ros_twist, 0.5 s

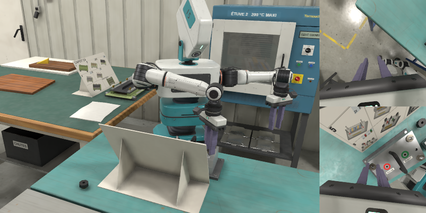R 486 8 1023, 0 0 -100, -96 -26 0, 26. L 309 399 1028, 0 0 -100, 28 -96 0, 36. Base. Camera 1473 -348 1622, -92 13 -37, 14 99 1

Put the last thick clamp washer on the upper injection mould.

right_twist: {linear: {x: 0.000, y: 0.000, z: -0.027}, angular: {x: -0.02, y: -0.02, z: 0.00}}
right_gripper: {position: 0.015}
left_twist: {linear: {x: 0.000, y: 0.000, z: 0.000}, angular: {x: 0.00, y: 0.00, z: 0.00}}
left_gripper: {position: 0.036}
cmd_vel: {linear: {x: 0.000, y: 0.000}, angular: {z: 0.000}}
